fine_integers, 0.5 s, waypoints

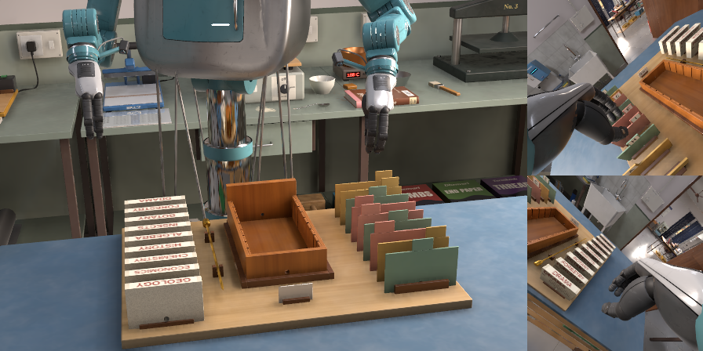R 422 -111 243, 0 0 -100, 87 49 0, 25, tips 15 27 125, 21 66 125, 4 67 125. L 275 423 211, 5 -10 -99, -93 -38 -1, 22, tips 15 -28 124, 21 -65 125, 4 -65 125. Base. Camera 1687 703 690, -88 -32 -36, -33 94 -3
42213,-11124,24280,-15926,-27072,-27,2477,1484,2693,12466,2107,6641,12520,419,6700,12523,27529,42286,21053,25591,-17211,1478,2194,1524,-2826,12438,2109,-6519,12549,428,-6519,12540,0,0,0

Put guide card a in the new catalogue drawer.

42249,-11201,24257,-15931,-27069,-22,2523,1513,2575,12351,2106,6658,12506,421,6733,12494,21737,44817,15248,26370,-15600,1846,2166,1527,-2859,12455,2107,-6573,12566,428,-6512,12543,5,-6,-1
